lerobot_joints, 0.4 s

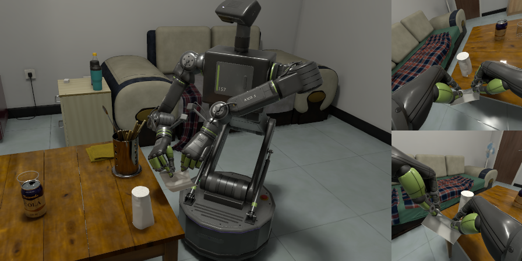R joints 21 22 -27 111 18 -58 57, 542 -72 685, 29 58 -76, 96 -18 22, 0, tips 15 39 125, 17 51 125, 6 43 72, -10 41 64, -21 39 58. L joints 108 18 -123 97 61 -39 100, 540 -22 724, -3 -29 -96, -99 11 -1, 0, tips 14 -40 125, 16 -52 126, 7 -45 64, -11 -42 57, -22 -41 52. Torso joints 195. Camera 1427 360 1323, -84 -33 -43, -39 92 5
{"right_j1.pos": 21.0, "right_j2.pos": 21.7, "right_j3.pos": -27.2, "right_j4.pos": 111.3, "right_j5.pos": 18.2, "right_j6.pos": -57.5, "right_j7.pos": 57.4, "right_grip.pos": 0, "right_thumb_x.pos": 14.6, "right_thumb_y.pos": 38.7, "right_thumb_z.pos": 125.4, "right_index_x.pos": 16.7, "right_index_y.pos": 50.9, "right_index_z.pos": 125.4, "right_middle_x.pos": 6.5, "right_middle_y.pos": 43.3, "right_middle_z.pos": 71.5, "right_ring_x.pos": -9.7, "right_ring_y.pos": 40.6, "right_ring_z.pos": 63.7, "right_little_x.pos": -21.0, "right_little_y.pos": 39.2, "right_little_z.pos": 57.9, "left_j1.pos": 108.5, "left_j2.pos": 17.8, "left_j3.pos": -123.2, "left_j4.pos": 97.2, "left_j5.pos": 61.0, "left_j6.pos": -38.6, "left_j7.pos": 99.8, "left_grip.pos": 0, "left_thumb_x.pos": 13.9, "left_thumb_y.pos": -39.6, "left_thumb_z.pos": 125.2, "left_index_x.pos": 16.4, "left_index_y.pos": -52.4, "left_index_z.pos": 125.9, "left_middle_x.pos": 6.7, "left_middle_y.pos": -44.8, "left_middle_z.pos": 64.4, "left_ring_x.pos": -10.5, "left_ring_y.pos": -41.9, "left_ring_z.pos": 57.3, "left_little_x.pos": -21.9, "left_little_y.pos": -41.5, "left_little_z.pos": 52.2, "t1.pos": 194.6}

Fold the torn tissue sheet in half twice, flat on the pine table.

{"right_j1.pos": 21.4, "right_j2.pos": 21.9, "right_j3.pos": -27.3, "right_j4.pos": 111.2, "right_j5.pos": 18.9, "right_j6.pos": -58.0, "right_j7.pos": 56.9, "right_grip.pos": 0, "right_thumb_x.pos": 15.5, "right_thumb_y.pos": 44.9, "right_thumb_z.pos": 123.7, "right_index_x.pos": 16.7, "right_index_y.pos": 48.8, "right_index_z.pos": 124.7, "right_middle_x.pos": 6.5, "right_middle_y.pos": 43.4, "right_middle_z.pos": 70.9, "right_ring_x.pos": -9.7, "right_ring_y.pos": 40.6, "right_ring_z.pos": 63.6, "right_little_x.pos": -20.7, "right_little_y.pos": 39.2, "right_little_z.pos": 58.1, "left_j1.pos": 108.4, "left_j2.pos": 17.8, "left_j3.pos": -123.1, "left_j4.pos": 97.3, "left_j5.pos": 60.8, "left_j6.pos": -38.8, "left_j7.pos": 100.0, "left_grip.pos": 1, "left_thumb_x.pos": 15.2, "left_thumb_y.pos": -51.3, "left_thumb_z.pos": 122.0, "left_index_x.pos": 17.8, "left_index_y.pos": -43.7, "left_index_z.pos": 123.1, "left_middle_x.pos": 6.7, "left_middle_y.pos": -44.5, "left_middle_z.pos": 65.0, "left_ring_x.pos": -10.5, "left_ring_y.pos": -41.8, "left_ring_z.pos": 57.4, "left_little_x.pos": -21.3, "left_little_y.pos": -40.6, "left_little_z.pos": 52.9, "t1.pos": 194.5}
